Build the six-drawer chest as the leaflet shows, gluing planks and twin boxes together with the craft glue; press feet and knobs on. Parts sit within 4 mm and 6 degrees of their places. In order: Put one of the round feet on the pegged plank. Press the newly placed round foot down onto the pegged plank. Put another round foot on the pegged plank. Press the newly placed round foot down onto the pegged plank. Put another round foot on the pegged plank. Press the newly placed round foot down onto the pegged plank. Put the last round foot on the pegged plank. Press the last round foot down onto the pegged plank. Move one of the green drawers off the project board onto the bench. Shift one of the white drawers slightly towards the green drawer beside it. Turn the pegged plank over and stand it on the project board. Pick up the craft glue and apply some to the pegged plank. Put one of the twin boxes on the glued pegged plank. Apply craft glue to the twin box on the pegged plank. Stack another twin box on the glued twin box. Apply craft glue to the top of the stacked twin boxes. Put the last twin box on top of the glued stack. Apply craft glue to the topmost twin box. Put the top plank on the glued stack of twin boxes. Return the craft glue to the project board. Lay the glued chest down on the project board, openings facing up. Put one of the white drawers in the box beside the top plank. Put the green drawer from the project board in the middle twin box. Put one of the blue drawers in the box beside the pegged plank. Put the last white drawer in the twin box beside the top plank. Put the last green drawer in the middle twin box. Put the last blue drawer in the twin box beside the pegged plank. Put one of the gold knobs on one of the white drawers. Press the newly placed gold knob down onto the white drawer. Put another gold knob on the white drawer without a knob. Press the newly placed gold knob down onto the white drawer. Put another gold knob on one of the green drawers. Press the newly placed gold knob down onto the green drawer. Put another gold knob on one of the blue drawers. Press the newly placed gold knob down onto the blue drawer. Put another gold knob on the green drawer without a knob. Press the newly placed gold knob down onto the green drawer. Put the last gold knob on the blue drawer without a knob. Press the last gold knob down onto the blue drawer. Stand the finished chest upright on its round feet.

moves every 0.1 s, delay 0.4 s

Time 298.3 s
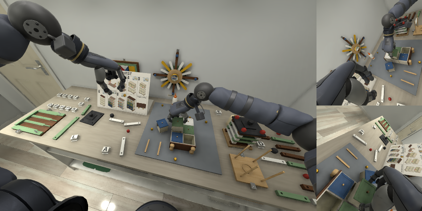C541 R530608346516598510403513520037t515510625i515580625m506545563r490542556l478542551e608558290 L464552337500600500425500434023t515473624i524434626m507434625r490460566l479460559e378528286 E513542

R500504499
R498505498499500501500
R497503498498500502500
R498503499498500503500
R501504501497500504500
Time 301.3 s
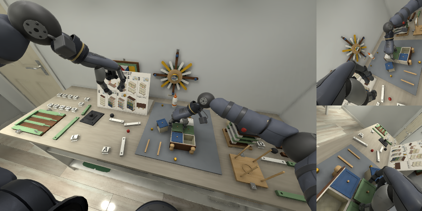C541 R531622347500600499402500518037t515510624i515580625m506545563r490542556l478542551e609571288 L464552338500600500425500434023t515473624i524434626m507434625r490460566l479460559e378528286 E513542

Rt500495500i500505500m500499504r500499502l500499501
Rt500499500m500500506r500499506l501498505
Rm500500506r500499505l500499504
Rm500500506l501498504
Rm500499505r500500502l501498503
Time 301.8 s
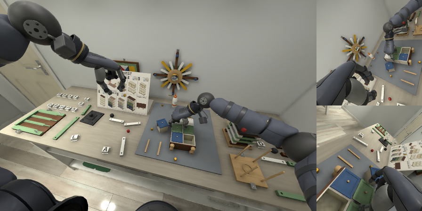C541 R531622347500600499402500518042t515507625i515584625m506545563r490542556l478542551e609571288 L464552338500600500425500434023t515473624i524434626m507434625r490460566l479460559e378528286 E513542

Rr500500502l501499504
Rm500500502r500500502
Rr500500502
R499491500501499500500r500500502e500492502
R496480501502497500500t500499500i500501500r500500502
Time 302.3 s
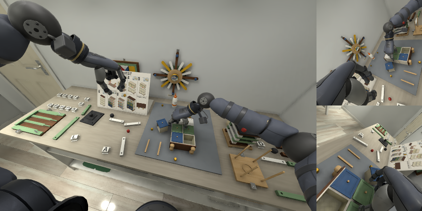C541 R531622347500600499402500518045t515506625i515587625m506544572r490541562l479539556e609571288 L464552338500600500425500434023t515473624i524434626m507434625r490460566l479460559e378528286 E513542

R485477504506489501500
R472483507510479502500
R465490510513473502500
R465495512514472502500
R472497509512478502500
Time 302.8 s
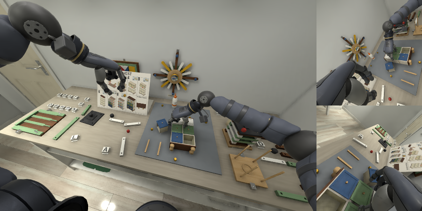C541 R531618347500600501401500516045t515505625i515588625m506544574r490540565l479539559e609568288 L464552338500600500425500434023t515473624i524434626m507434625r490460566l479460559e378529286 E513542

R481498505508485501500
R491499502504492500500 L501499499
Re497498502
hold
hold
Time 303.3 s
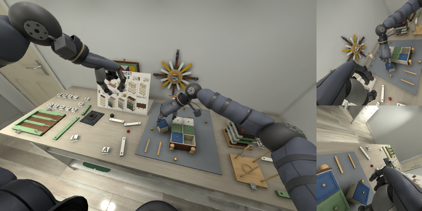C541 R515613353492597521404498473046t515505625i515588625m506544574r490540566l479539559e596570296 L464552337500600500425500434023t515473624i524434626m507434625r490460566l479460559e379529285 E513542

R499511503500500501500
R497521505
R496524505
R497522505
R499519505e494506501
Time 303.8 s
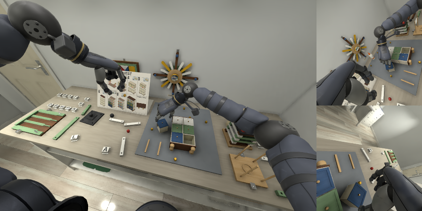C541 R512612354490597524406499466046t515505625i515588625m506544574r490540566l479539559e593569298 L464552338500600500425500434023t515473624i524434626m507434625r490460566l479460559e378528286 E513542

R499515504
R499508502
hold
hold
Rt500503500i500496500
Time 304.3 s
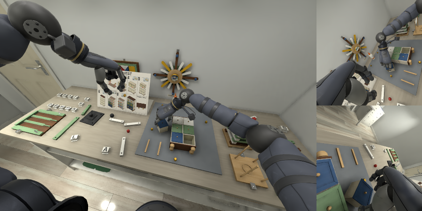C541 R511622356489597523406498466046t515505625i515588625m506544574r490540566l479539559e589575298 L464552337500600500425500434023t515473624i524434626m507434625r490460566l479460559e378528286 E513542

Rt500504500i500495500
Ri500495500
Rt500504500i500495500
Ri500495500
Rt500503500i500495500
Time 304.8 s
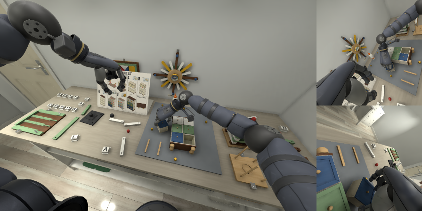C541 R510625357489597524406498466044t515506625i515586625m506544574r490540566l479539559e588575298 L464552338500600500425500434023t515473624i524434626m507434625r490460566l479460559e378528286 E513542

Rt501500500i500499500
Rt501505500i501495500m500500499r500500499l500500499
Rt501511499i502490499m500500497r500500497l500500497
Rt500513499i501487499l501500497
Rm500500497r500500497
Rt500514499i501486498m500500497r500500497l501501498
Rm500500497l501500498
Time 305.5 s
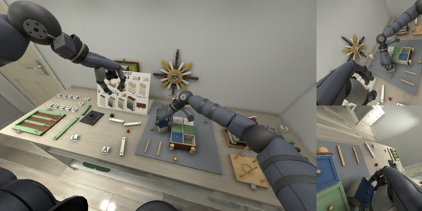C541 R510625357489597524406498466037t515510625i515580625m506544574r490540565l479539559e588575298 L464552338500600500425500434023t515473624i524434626m507434625r490460566l479460559e378528286 E513542

Rm500500497r500500497l500500498
Rm500500497l500500498
R500498500m500500497r500501497l500500498
R501488499500501500500
R502474498501504500500m500500497r500501498l500501498
R505460495502510500500
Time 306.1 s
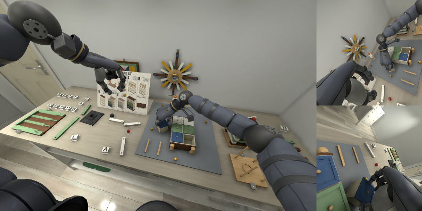C541 R510625357489597524406498466035t515511625i515578625m506544568r490540560l479539555e588575298 L464552338500600500425500434023t515473624i524434626m507434625r490460566l479460559e378528286 E513542

R509451491502517500500e528473493
R513445487502523500500m500501499r499501499l500501499e534464489
R514444485502526501500e531460488
R513451486502526501500
R512460488502525501500
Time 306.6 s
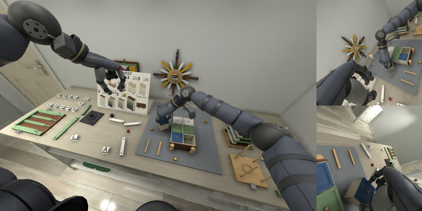C541 R511618357491596525405498470036t515511625i515578625m507544564r490541557l479540552e593571297 L464552337500600500425500434023t515473624i524434626m507434625r490460566l479460559e378528286 E513542

R512466488502526501500
R513468487503528500500
R513475487503527500500
R512482488502525501500
R513488488502526501500
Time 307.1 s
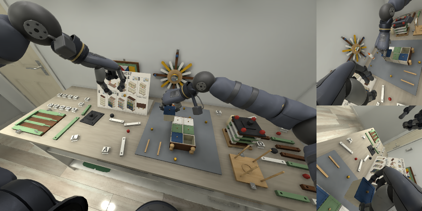C541 R518591350502595531401498513036t515511625i515578625m506545563r490542556l478541551e607552291 L464552338500600500425500434023t515473624i524434626m507434625r490460566l479460559e378529286 E513542

R514493487502528500500
R513498488502527500500
R512503489502525500500e493490503
R512510488503526500500e492493505
R514517487503527500500e488498508
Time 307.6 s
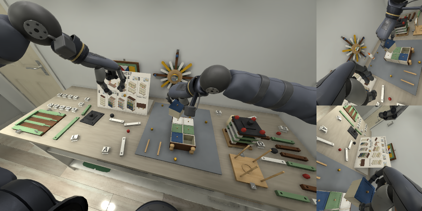C541 R526576343518593531422495562036t515511625i515578625m506545563r490542556l478541551e612541287 L464552338500600500425500434023t515473624i524434626m507434625r490460566l479460559e378529286 E513542

R514523488503527500500
R513528489502527500500
R513537488502528500500e482514515
R514543487503528500500t502515498r500501500l500501500e480507514
R512541489503523500500e479500512
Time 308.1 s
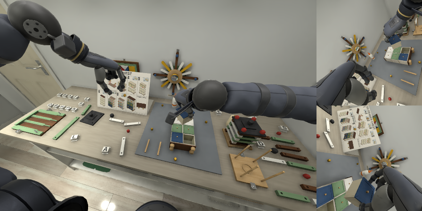C541 R534579336532592523461490591036t515511625i515578625m506545563r490542556l478541551e609537289 L464552338500600500425500434023t515473624i524434626m507434625r490460566l479460559e378528286 E513542

R509534493502517500500e483493509
R505528496500510500500e485495507
R502521498500504500500e492499504
R500511500e498502502
Rt500514499
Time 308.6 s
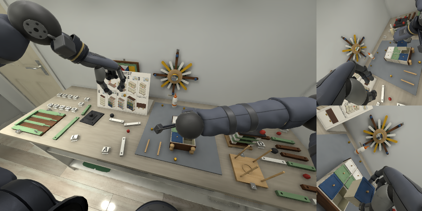C541 R542599329540591511508485599036t516511624i515579625m506545563r490543556l478542551e600541295 L464552337500600500425500434023t515473624i524434626m507434625r490460566l479460559e378528286 E513542

R500500500
hold
hold
R500502500
R500505500499499498500
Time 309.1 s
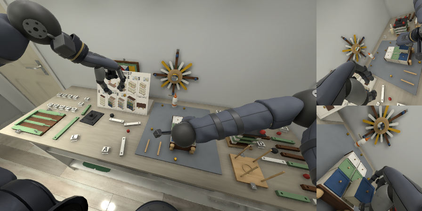C541 R543608328540591508517484597036t516511624i515579625m506545563r490543556l478542551e595540297 L464552337500600500425500434023t515473624i524434626m507434625r490460566l479460559e378528286 E513542

R500505499
R498504498499500501500
R498503498498500503500
R500503500498500504500
R503503501497500504500
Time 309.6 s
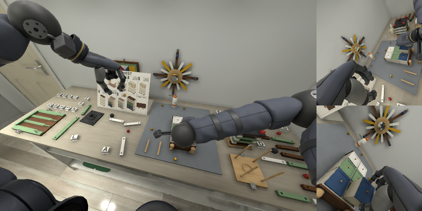C541 R543609328541591507516485597036t516511624i515579625m506545563r490543556l478542551e595541298 L464552338500600500425500434023t515473624i524434626m507434625r490460566l479460559e378528286 E513542

R504504502497500505500
R504504502497500505500
R504504502497500505500
R504504502497500505500
R503504503497500504500
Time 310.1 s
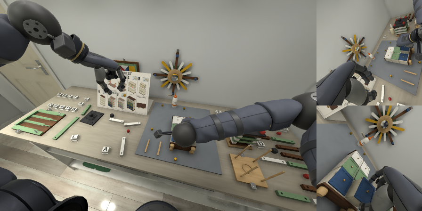C541 R542611328538592505517488598036t516511624i515579625m506545563r490543556l478542551e597542297 L464552338500600500425500434023t515473624i524434626m507434625r490460566l479460559e378528286 E513542

R503504502497500503500
R502505501498500502500
R500506500
R500506500
R500505500
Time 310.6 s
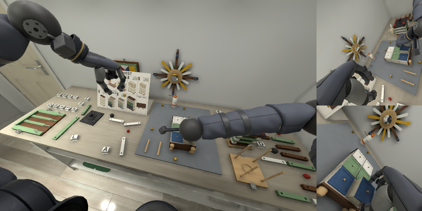C541 R544614329529596499518496598036t516511624i515579625m506545563r490543556l478542551e603544294 L464552338500600500425500434023t515473624i524434626m507434625r490460566l479460559e378528286 E513542

R500505500
R500506500
R500506499
R500506499
R500505500e499499501
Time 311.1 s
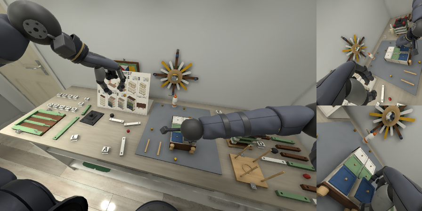C541 R545616329527596497518498598036t516511624i515579625m506545563r490543556l478542551e604546293 L464552338500600500425500434023t515473624i524434626m507434625r490460566l479460559e378528286 E513542

R500505500
R500505500
R500506500
hold
Rt500512499i501488499
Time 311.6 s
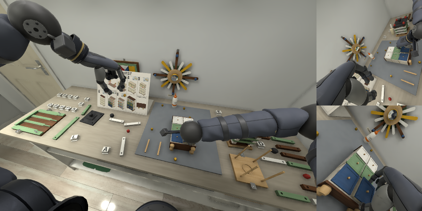C541 R545620329527596497518498598036t516511624i515579625m506545563r490543556l478542551e603548294 L464552337500600500425500434023t515473624i524434626m507434625r490460566l479460559e378528286 E513542

Rt500505500i501495500
Rt500499500i500501500
R501502500t500498500i500502500
Rt500497500i500503500
Rt500497500i500505500
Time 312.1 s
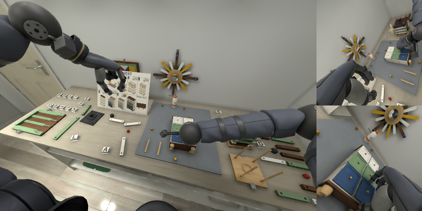C541 R545622329527596497518498598036t516511624i515579625m506545563r490543556l478542551e603549294 L464552338500600500425500434023t515473624i524434626m507434625r490460566l479460559e378529286 E513542

Rt500496500i501507500m500499504r500499502l501498502
R501501500t500499500i501508500m500499506r500498506l500499502
Ri501507500m500500506r500499505l500499504
Ri500503500m500500506l500499503
Ri500499500m500500505r500500502l501498504
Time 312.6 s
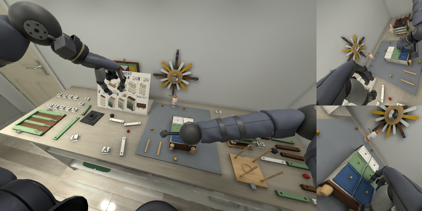C541 R545622329527596498517497598040t515508624i515581625m506545563r490543556l478542551e603549294 L464552338500600500425500434023t515473624i524434626m507434625r490460566l479460559e378529286 E513542

Rm500499504r500500502l501499503
Rr500500502l501499504
Rr500500502l501500502
Rm500500501r500500502l500500502
R500499500i499499500l500500501
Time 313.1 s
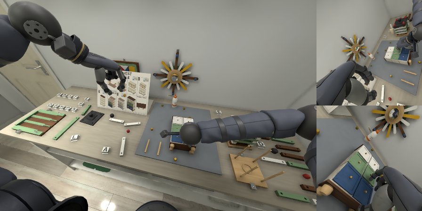C541 R545622329527596497518498598045t515506624i516589625m506544571r490541562l478540555e603549294 L464552337500600500425500434023t515473624i524434626m507434625r490460566l479460559e378529286 E513542

R499490500r500499501
R497480501500498500500t500502500i500497500r500499501
R490477504499494502500t499510500i500489500
R482481509499490503500t499511500i500488500
R475488513498486504500t500511500i500488500e493493503
R470493516498482504500t500509500i500493500e492494504
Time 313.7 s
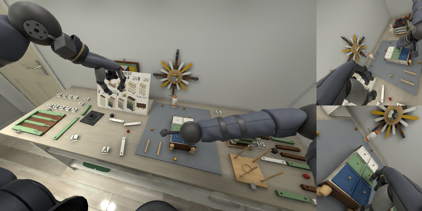C541 R544619329527596497517498598044t515506624i515587625m506543574r490541566l478539560e603548294 L464552337500600500425500434023t515473624i524434626m507434625r490460566l479460559e378529286 E513542

R468496517498481505500t500509500i500495500e493499504
R468499516498481505500t500498500i500499500e492503505
R469501515498482505500t501502499i501493499m500500499r500500499l501500499e493505505
R470503515498482505500t501500500i500499500m499500500r501500500l501500500e490506506
R471506515498483505500t500507499i500496499m500500499r500500499l500500499e490507506
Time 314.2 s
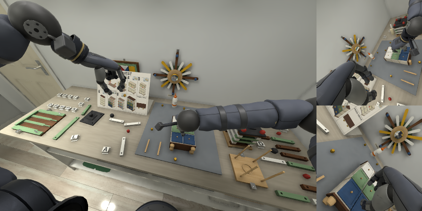C541 R532612336522598500493501600022t515521625i515572625m507543574r490540566l478539560e601543295 L464552338500600500425500434023t515473624i524434626m507434625r490460566l479460559e378528286 E513542

R472507515499484505500t501510498i501493498m500500497r500500497l500501498
R472509514499484505500t500499500i500501500m500500501r500500501l500501500
R471511515498483505500t500501500i500499500m500500501r500500501
R469514516498482506500t499497501i499504501m500500502r500500502l500500502
R468517517498481506500t500502500i500499500l500499500
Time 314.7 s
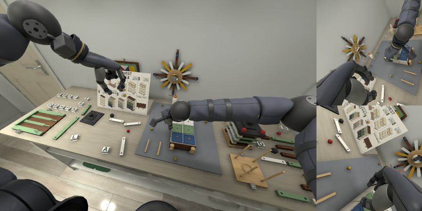C541 R516613344513599502460503592015t515525624i515567625m506543573r490540565l479539559e596546298 L464552338500600500425500434023t515473624i524434626m507434625r490460566l479460559e378528286 E513542

R471517515498483505500t500507499i500494499m500501498r500500498l500500498
R477514512499487504500t500501500i500501500m500501500r499500500l501500500e480513506
R486508507500492503500t499497501i499503501m500500501r500500501l500500501e489507503
hold
Rt500497501
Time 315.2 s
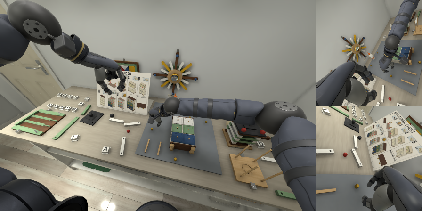C541 R499621353503600501432502574012t515527624i516566625m506543574r490540566l479539559e587554302 L464552337500600500425500434023t515473624i524434626m507434625r490460566l479460559e378528286 E513542

R501499500
R501501500
R500510500
R501520500
R501524499
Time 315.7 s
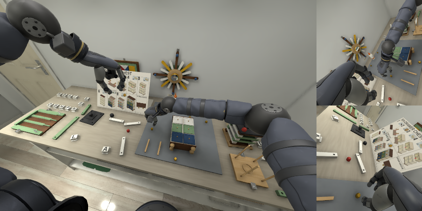C541 R494623356500600500425499567015t515526625i515568625m506543574r490540566l478539560e582557304 L464551338500600500425500434023t515473624i524434626m507434625r490460566l479460559e378528286 E513542

R501523499
R500520500
R500517500500500499500
R500510500
hold
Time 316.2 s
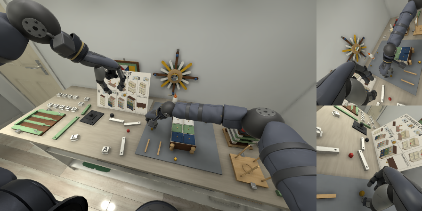C541 R494631356500600500425500567015t515526625i515568626m506543574r490540566l478539560e581561304 L464551337500600500425500434023t515473624i524434626m507434625r490460566l479460559e378528286 E513542

hold
Rt500507500i500495500
hold
Rt500507500i500494500
Rt500506500i501494500
Rt500506500i501494500
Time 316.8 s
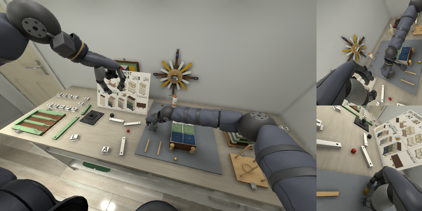C541 R494637356500600500426500567015t515526625i515568625m506543574r490540566l478539560e580565303 L464551338500600500425500434023t515473624i524434626m507434625r490460566l479460559e378528286 E513542

Rt500502499i500497499
Rt501506498i501494498m500500499r500500499l501500499
Rt501510496i501490496m500500497r500500497l501500497
Ri501491497
Rt501510497m500500497r500500497l501500497
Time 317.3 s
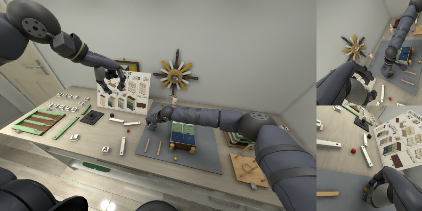C541 R494637356500600500426500567004t515534625i516561626m506543574r490540566l478539560e580565303 L464551338500600500425500434023t515473624i524434626m507434625r490460566l479460559e378528286 E513542

Rm500500497r500500497l501500497
Rm500500497r500500497
hold
R500495500m500500497r500500497l500500498
R502483500e504488500
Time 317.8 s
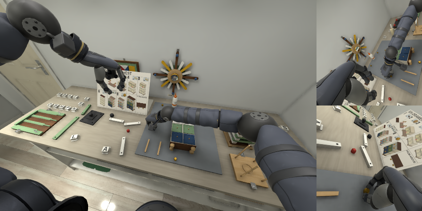C541 R494637356500600500426500567003t515534624i516560625m507543571r490540563l479539557e580565303 L464551338500600500425500434023t515473624i524434626m507434625r490460566l479460559e378528286 E513542

R508472501e509479500
R516470502m500500497r499501498l500501499
R523473503
R527474505
R529476506m500501498r500501499l500501499
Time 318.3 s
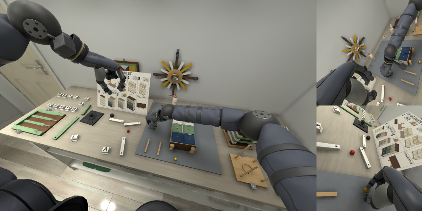C541 R494634356500600500426500567003t515534624i516560625m507544567r491540559l479539553e581564303 L464552337500600500425500434023t515473624i524434626m507434625r490460566l479460559e378528286 E513542

R530479506
R531481505
R533484505r500501499l500501499e522492490
R534487506e521493489 Le500498499
R535492506e519497489
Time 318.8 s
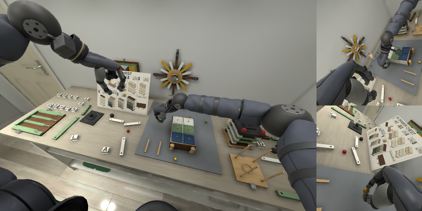C541 R508618358500600500426500567003t515534624i516560625m507544563r490541557l478541552e591555300 L464552338500600500425500434023t515473624i524434626m507434625r490460566l479460559e378528286 E513542

R534497506
R532502506
R526510505
R515517503
R505519501
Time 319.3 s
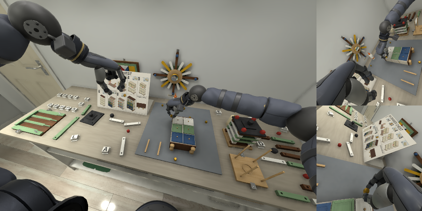C541 R524612361500600500426500567003t515534624i516560625m507545563r490542556l478542551e603552294 L464552338500600500425500434023t515473624i524434626m507434625r490460566l479460559e378528286 E513542

R501511500
hold
hold
hold
R500500500
